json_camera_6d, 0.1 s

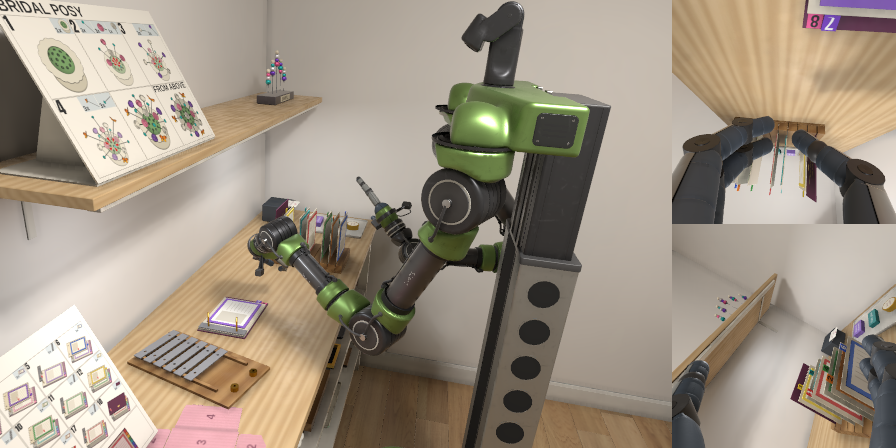R 102 -77 1524, -41 -50 76, 37 67 64, 126, tips 0 -81 142, 12 79 144, -12 79 143. L -179 117 1443, 15 46 88, -96 -13 24, 17, tips 0 16 144, 12 -18 146, -12 -17 146. Base. Camera 760, 6 -93 -36
{"right": {"position": [0.102, -0.077, 1.524], "rotation": [0.834, -0.545, 0.087, 0.374, 0.673, 0.638], "gripper": 0.126, "thumb": [0.000, -0.081, 0.142], "index": [0.012, 0.079, 0.144], "middle": [-0.012, 0.079, 0.143]}, "left": {"position": [-0.179, 0.117, 1.443], "rotation": [-0.221, 0.881, -0.419, -0.963, -0.129, 0.237], "gripper": 0.017, "thumb": [0.000, 0.016, 0.144], "index": [0.012, -0.018, 0.146], "middle": [-0.012, -0.017, 0.146]}, "base": [0.000, 0.000, 0.000]}

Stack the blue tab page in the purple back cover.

{"right": {"position": [0.102, -0.077, 1.524], "rotation": [0.834, -0.545, 0.087, 0.374, 0.673, 0.639], "gripper": 0.126, "thumb": [0.000, -0.081, 0.142], "index": [0.012, 0.080, 0.143], "middle": [-0.012, 0.080, 0.143]}, "left": {"position": [-0.155, 0.102, 1.473], "rotation": [-0.211, 0.926, -0.312, -0.959, -0.134, 0.251], "gripper": 0.019, "thumb": [0.000, 0.020, 0.146], "index": [0.012, -0.018, 0.147], "middle": [-0.012, -0.018, 0.147]}, "base": [0.000, 0.000, 0.000]}
